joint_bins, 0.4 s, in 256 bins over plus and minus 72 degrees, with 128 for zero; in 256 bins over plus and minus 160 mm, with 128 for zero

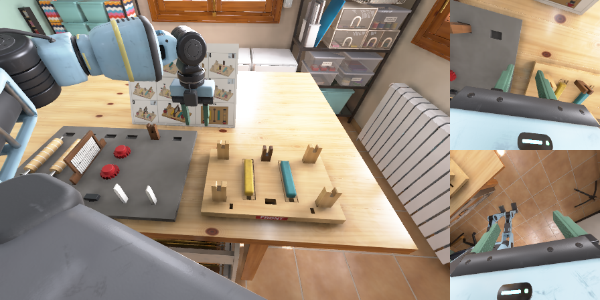R joints 15 114 25 122 -58 94 -141, 326 -378 270, 0 0 -100, 0 -100 0, 110. L joints 122 46 -104 86 100 -88 59, 542 302 129, -1 0 -100, 34 -94 0, 46. Torso joints 471. Base. Head 24 45. Camera 144 33 473, 65 29 -71, 40 -91 0

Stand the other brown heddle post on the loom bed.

129 128 128 128 128 128 128 255 129 148 126 123 124 126 104 108 127 128 128 128 128 128
